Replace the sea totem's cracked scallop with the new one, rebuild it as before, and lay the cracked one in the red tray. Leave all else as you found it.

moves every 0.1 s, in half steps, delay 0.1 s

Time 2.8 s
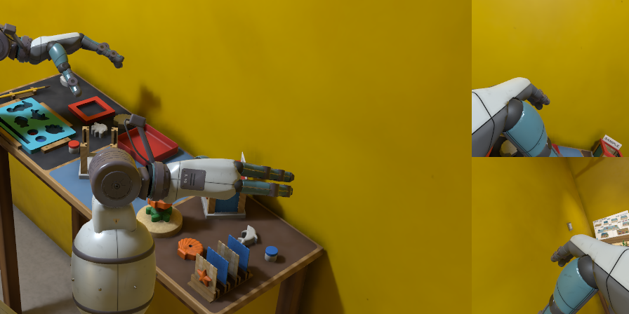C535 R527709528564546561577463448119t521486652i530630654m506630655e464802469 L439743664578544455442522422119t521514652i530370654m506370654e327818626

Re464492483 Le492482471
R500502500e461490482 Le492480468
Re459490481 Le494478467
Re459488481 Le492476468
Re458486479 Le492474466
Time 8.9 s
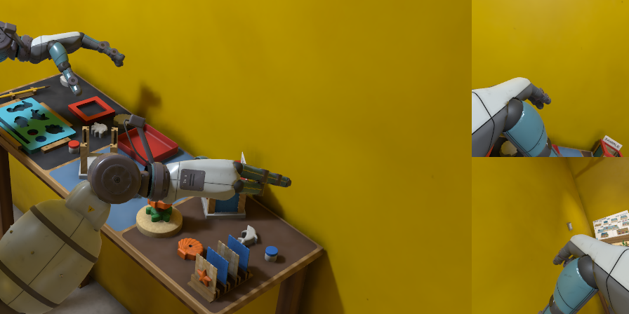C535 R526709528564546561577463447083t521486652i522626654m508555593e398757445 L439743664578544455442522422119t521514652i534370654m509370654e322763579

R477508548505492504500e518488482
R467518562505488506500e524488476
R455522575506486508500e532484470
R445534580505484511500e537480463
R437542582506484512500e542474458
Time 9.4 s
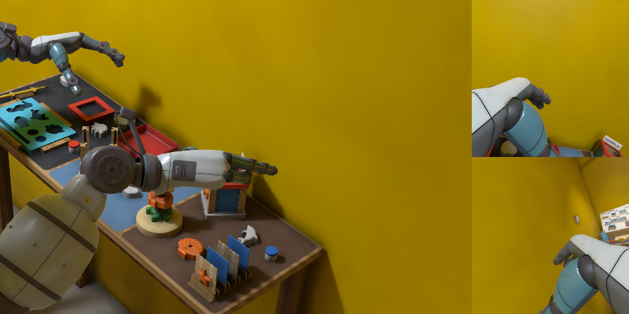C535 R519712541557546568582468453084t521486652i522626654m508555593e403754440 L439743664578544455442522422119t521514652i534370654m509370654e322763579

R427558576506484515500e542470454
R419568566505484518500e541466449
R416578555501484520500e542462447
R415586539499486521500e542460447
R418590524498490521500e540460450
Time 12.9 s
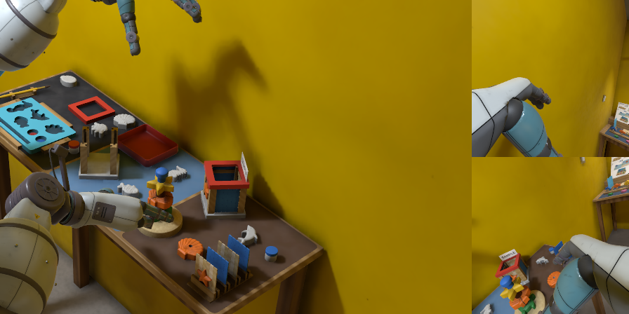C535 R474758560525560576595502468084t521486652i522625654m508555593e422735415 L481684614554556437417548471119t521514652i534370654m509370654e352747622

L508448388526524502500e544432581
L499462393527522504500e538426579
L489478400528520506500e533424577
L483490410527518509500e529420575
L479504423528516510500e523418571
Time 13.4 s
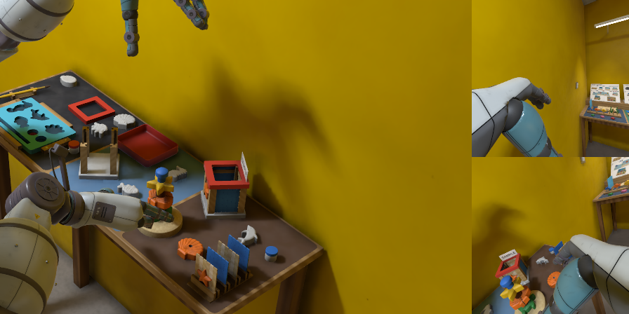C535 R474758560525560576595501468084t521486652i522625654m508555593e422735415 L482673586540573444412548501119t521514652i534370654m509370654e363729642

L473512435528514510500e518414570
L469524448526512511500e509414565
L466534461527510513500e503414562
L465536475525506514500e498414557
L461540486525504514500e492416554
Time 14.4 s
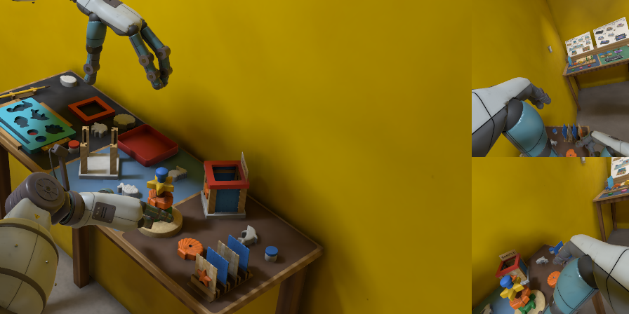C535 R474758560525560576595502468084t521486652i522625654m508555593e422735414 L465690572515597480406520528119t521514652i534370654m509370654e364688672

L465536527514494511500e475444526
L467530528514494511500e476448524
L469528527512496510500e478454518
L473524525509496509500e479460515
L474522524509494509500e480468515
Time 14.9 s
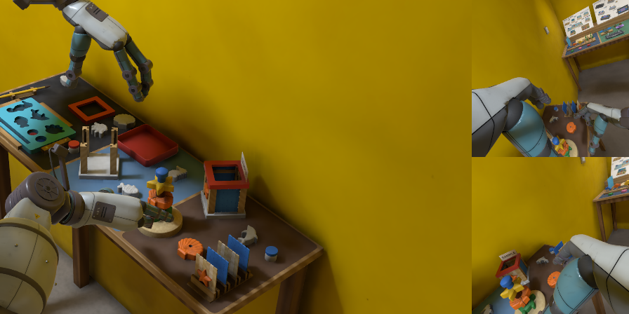C535 R474758560525560576595502468084t521486652i522625654m508555593e422735414 L455699579506600493404508525119t521514652i534370654m509370654e358674678

L477518521508496507500e485472510
L482514518505496506500e486476507
L487512514505496504500e489484505
L489506510e493488504
L494506505e495494503
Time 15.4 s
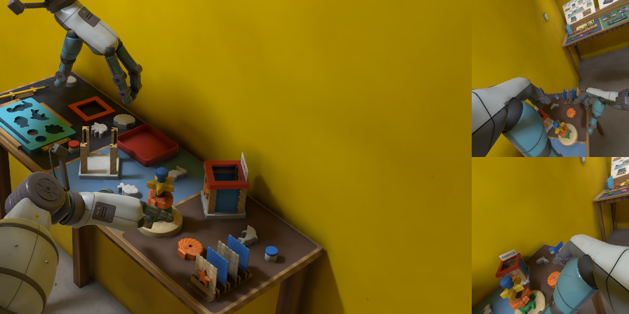C535 R474758560525560576595501468084t521486652i522625654m508555593e422735414 L450704584501600499402501521119t521514652i534370654m509370654e353667681

L496502502501500502500
L500498500
hold
hold
R505512506t500502501i500498501 L513512500t500499500i500505501m500502500
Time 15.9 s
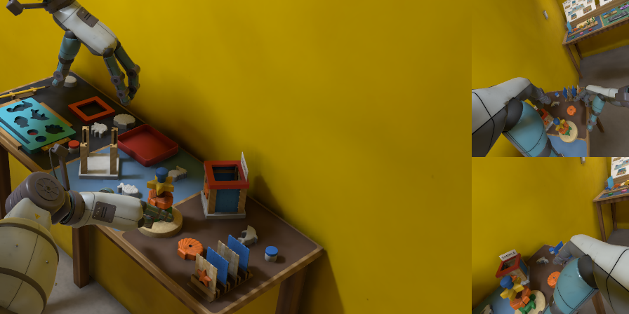C535 R474758560525560576595502468084t521486652i522625654m508555593e422735414 L449704585500600500402500521119t521514652i534370654m509370654e353666681

R514526515t500505501i500494500 L528526501t500495501i500508501m500505500
R524544524498502501500t500508501i500491500 L549546504t500492501i500510500m500508500
R533552528t500510501i500491500e504514534 L568558505t500490501i500510500m500510500
R528548528t500511501i500491500e507512530 L580568506t500490500i500510500m500511500
R521534519i500490500 L582572507t500490500i500510500m500511500
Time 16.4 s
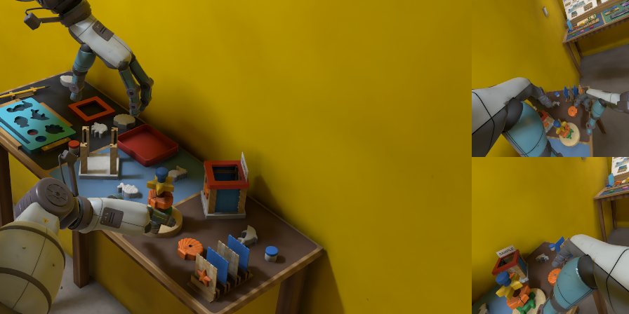C535 R478766565525560576594502467070t522494654i522616655m508555593e422738420 L458712586499600500402499521104t522505653i534383654m509378654e358671679

R509520509t500505499i500495500 L581574505499500498500t500490500i500510500m500510500
Rt500507499i500495500 L581570505t500490500i500510500m500510500
Rt500509500 L577570505t500489500i500510500m500511500e541530474
Rt500509501i500487500m500500499 L573566505t500489500i500511500m500511500
Rt500499500i499500500m500499500 L559552506t500489500i500511500m500511500
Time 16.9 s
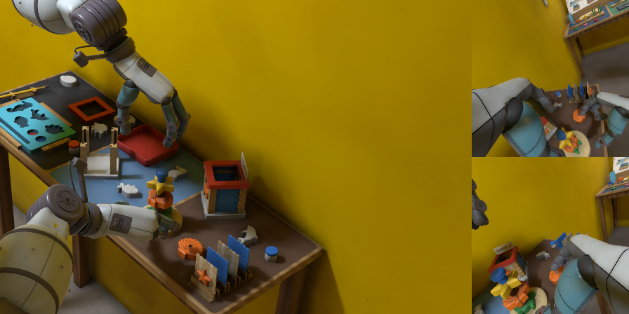C535 R481770567526560576594502467052t522508653i522605655m508555593e422739423 L478731587499600500402499521071t522489653i534399655m509396654e370681672

Rt500500499 L540536504t500490500i500510500m500511500
Rt500500499m500500501 L521518501t500491500i500505500m500506500
Lt500492500i500503500m500505500
Lt500498500m500504500
Lt500502500i500501500m501500500
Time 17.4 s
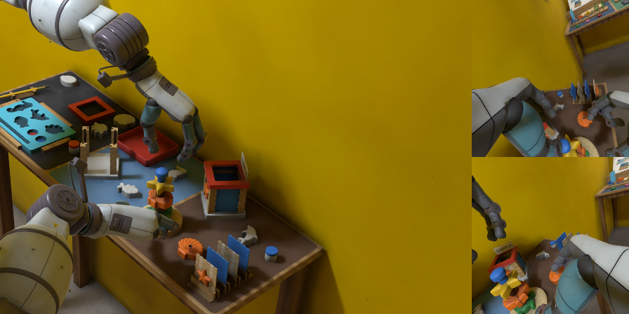C535 R481770567525560576594502467048t522511653i521605655m508554593e422739423 L488739588500600500402500521043t522474653i534412655m509410654e375685669

Lt500492498i500505499m500504498
Lt500499500i500501500m500501500
Lt500496500i500502500m500502500
Lt500502501i500498501m500499501
Li500498500
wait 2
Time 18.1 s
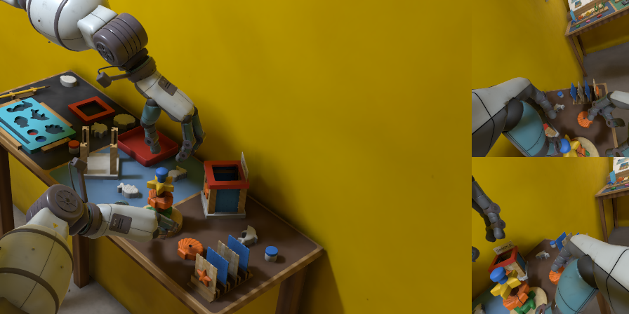C535 R481770567525560576594502467048t522511653i521605655m508554593e422739422 L488739588500600500402500521037t522471653i534413655m509413654e375685669

R500506513 L494510505
R499512530 L489524510
R498520548e501518545 L485540514
R500524556e502520553 L487546514
R504528556e501518554 L491550509
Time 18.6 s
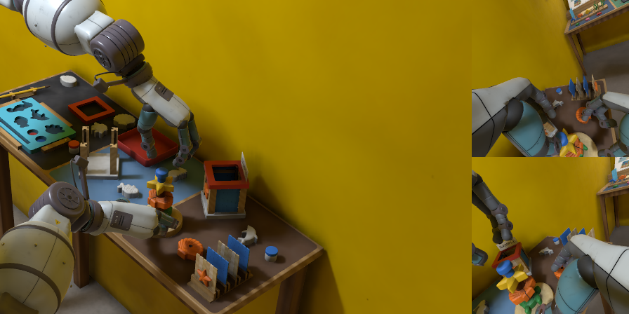C535 R481773574525560576594502467048t522511653i521605655m508554593e422742428 L485745590500600500402500521038t522471653i534413654m509413654e372686669

R509532547e500516547 L496552502
R513530543e501512545 L499540498
R513532538 L498530496
R512524532 L500514500
R507518523
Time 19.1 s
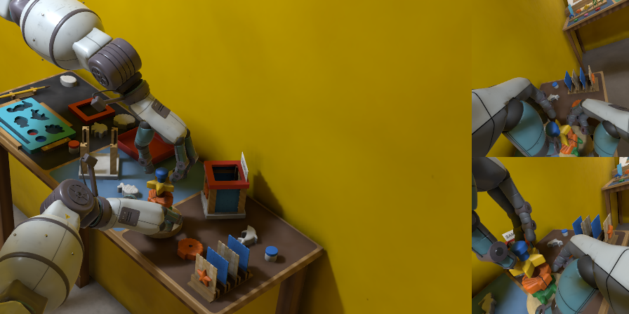C535 R484781586525560576594502467048t522511653i521605655m508554593e423746441 L485755590500600500402500521038t522471653i534413654m509413654e370690668

R504510512
hold
Rt499501500
hold
Ri500499500
R500504500t498502500
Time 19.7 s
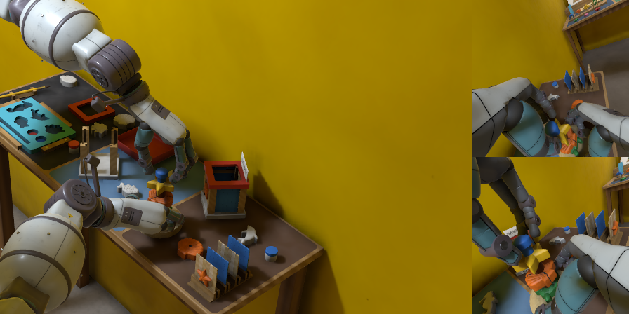C535 R484783588525560576594502467049t522510653i521605655m508554593e422747444 L484755590500600500402500521038t522471653i534413654m509413654e369691668

R500508500
hold
Ri500499500
hold
Rt496503501
Lt500498500i500501500m500502500
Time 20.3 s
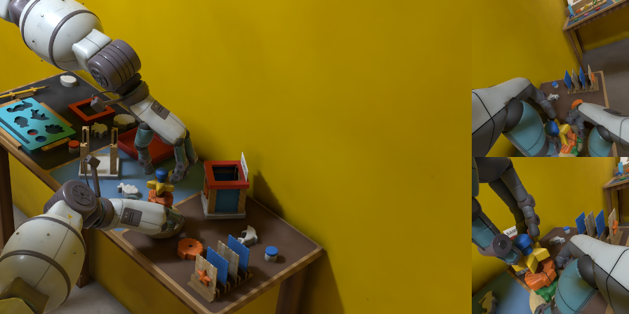C535 R484783588525560576594502467049t523510653i522605655m508554593e422747444 L484756590500600500402500521038t522471653i534413654m509413654e369691668

R500508500t496503500 Lt500495500i500504500m500505500
R501510502t497502500i500497500 L503498501t500495500
R501512502t498505499i500494500m500500498 Lt500495500i500504500m500505500
Rm500500497 Lt500496500i500504500m500505500
Rm500500496 Lt500496500i500504500m500505500
Lt500501500i500504500m500505500
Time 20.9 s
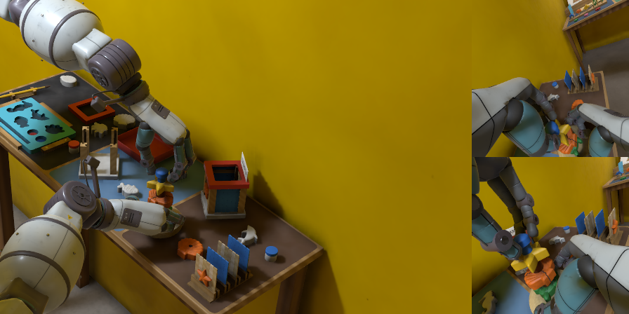C535 R484784588525560576594502467049t524511653i522605655m508555592e422747444 L484755590500600500402500521026t522465653i534418654m509420654e370691668

Rm500500498 Li500504500m500505500
R501510502m500500498 L503500501498498501500i500504500m500505500
Rm500500497 L503500501498486501500i500505500m500500499
Rm501500496 L501500502500470500500i500505500
Rt496504500i499496500m501500496 L500502500500450500500t500494499i500501500m500504499
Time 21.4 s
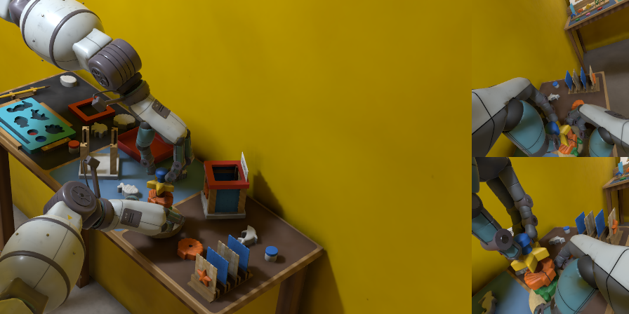C535 R484784588526560576594502467049t524510653i522604655m508555587e422747444 L485755590500600499402500518021t522466654i534424655m509425655e370691668

Rt496503500i499497500 L501500502501434502500t501484496i499505498m499509498e522538473
Rt496502500i499498500m499500500 L500500500501422502500t502476493i498510496m499512496
Rt496501500m500500502 L503500501503416501500t503475492i498512495m499513494
Ri499498500m500500503 L503498501503412501500t503475492i498513495m499513494e555548440
L503498501503414501500
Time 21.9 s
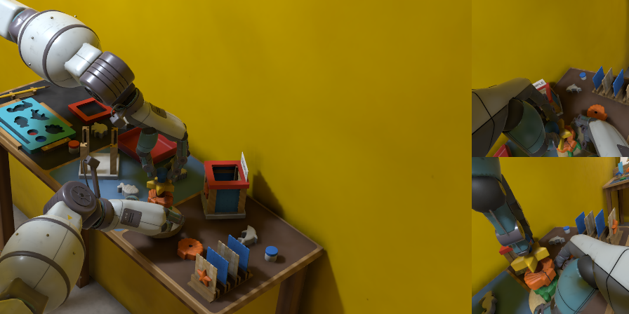C535 R484784588526560576594502467049t524510653i522605655m509555584e422747444 L484755590499600499408499460016t521463653i534426654m509427654e375702660

Rt496504500i499496500 L503498501503426501500i497511496
R500512500t496506500i499495500m500500498 L502498499503442501500e544530450
Rm500500497 L502498499503466501500
Rt496505500m500500496 L502498499503486501500
hold
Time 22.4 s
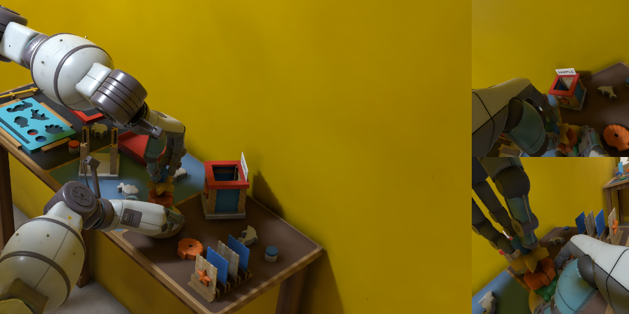C535 R484784588526560576594502467049t524510653i523604655m509555585e422747444 L484755590500600499444499417016t521463653i534426654m508428654e386711647

Rt496504500i499496500
Lt502481494i498509497m500509496
Ri499497500m500500501 L503500501500504500500t500493499i499503499m500503499
L503500501500508500500t500501500i500499500m500499500
L503500501500516500500
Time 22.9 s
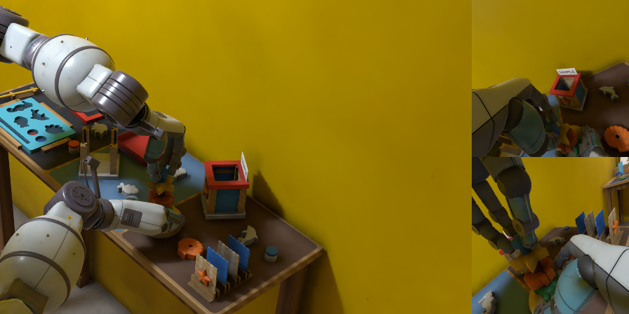C535 R484784588526560576594502467049t524510653i523604655m509555583e422747444 L484755590500600500444500417017t521464653i533425654m508427654e386711647

L503502501500528500500i500499500m500499500
L501502502500544500500t500500499i500499500
L500502500500560500500t500502500i500497500m500497500e459462552
L501500502498576501500t500505500i500494500m500491500
Ri499496500 L501500502497588499500i500494500m501489499
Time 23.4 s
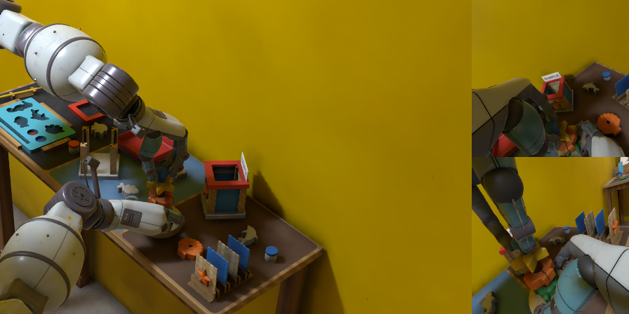C535 R484784588526560576594502467049t524510653i523605655m509555583e422747444 L484755590499600501418500443023t521466653i534422654m508424654e381706654

L499502503497594499500t500501500m501493500e446444561
L501500502497594499500m501499500
R501512502 L502498504497590499500t500498500
Rm500500499 L501500502496584500500
Rt495505500 L501500502496578500500
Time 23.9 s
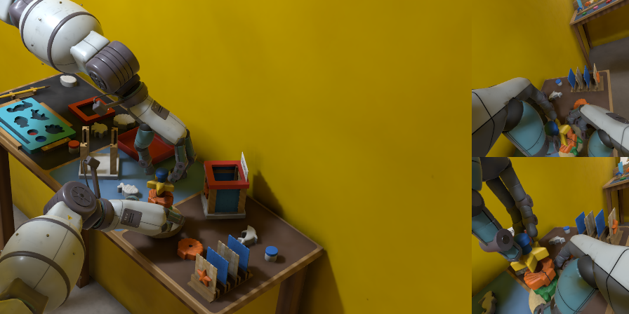C535 R484784588526560576594502467049t524510653i523605655m509555583e422747444 L484755590500600502402499521031t522468653i534417654m509416654e371692667

L504500503497574499500e520438517
L504502503498570501500e536420513
L505500504498568501500e543428505
L505500502498566501500
R500514500i500495500 L503502501497566504500
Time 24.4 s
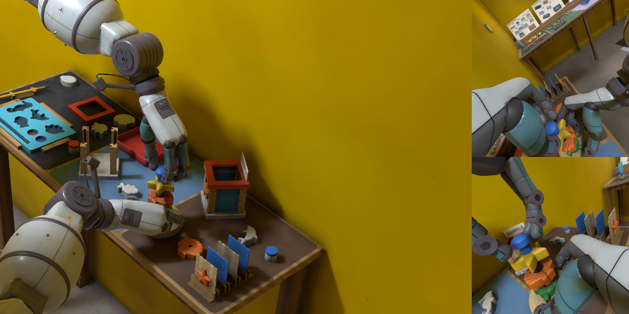C535 R484784588526560576594502467049t524510653i523605655m509555582e422747444 L484755590501600501434500575031t522468653i534417654m509416654e376676671

Rm500501499 L503502501497570504500
L503500501498576501500e551514467
R501512502 L502502499501582502500
L504500500501590502500
L504502498501594502500e585504443
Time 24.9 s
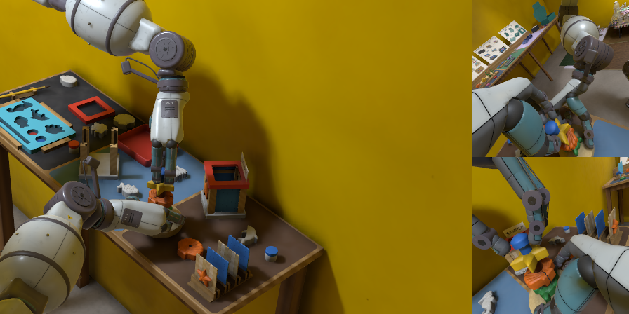C535 R484784588526560576594502467050t524510653i523604655m509556581e422747444 L484755590501600500495500600031t522468653i534417654m509416654e387678665

L502502499501596502500
L502500499502596504500e586488435
L502502499502596504500
L503500501504594503500e575480437
L503502501504592503500
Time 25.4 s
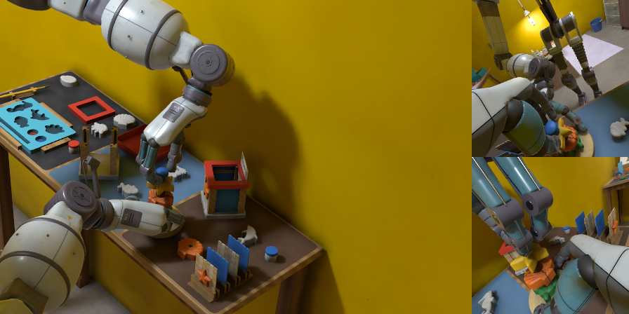C535 R484784588526560576594502467050t525510653i523604655m509556581e422747444 L484755590501600498572501570031t522468653i534417654m509416654e407678650

L503500501504582503500
L500502500504568503500e539482462
L501500502503544501500
L501498502503520501500
L501502502
